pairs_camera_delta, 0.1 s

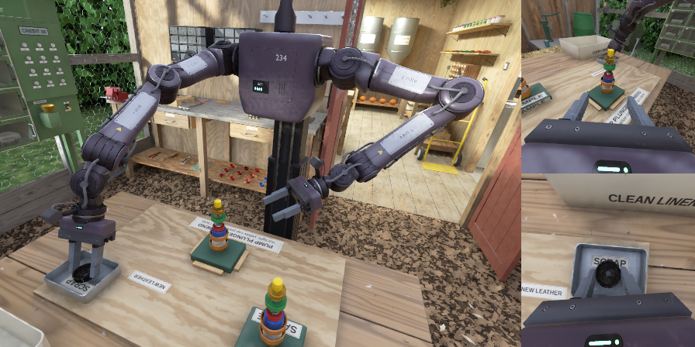R -416 226 612, -11 99 6, -98 -12 15, 45. L 32 93 699, -91 39 -12, -30 -45 84, 70. Base. Camera 540, 5 -89 -45

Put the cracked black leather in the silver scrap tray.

R: position x=+0 y=+8 z=+4 rotation rx=-0.1 ry=+0.0 rz=+0.1 grip=-3 | L: position x=+0 y=+0 z=+0 rotation rx=-0.1 ry=+0.0 rz=+0.0 | base forward=+0 left=+0 turn_left=+0.0
